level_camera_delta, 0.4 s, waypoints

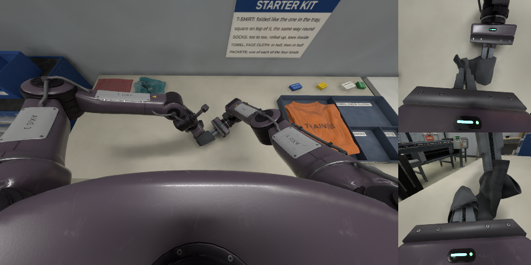R 43 681 310, -80 32 -52, -55 -3 83, 5. L -6 601 340, 23 89 39, 58 20 -79, 4. Base. Head 0 63. Camera 713, 0 89 45, 100 0 0

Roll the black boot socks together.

R500500500500500500495 L507498493504504503496 B500500500 E500500
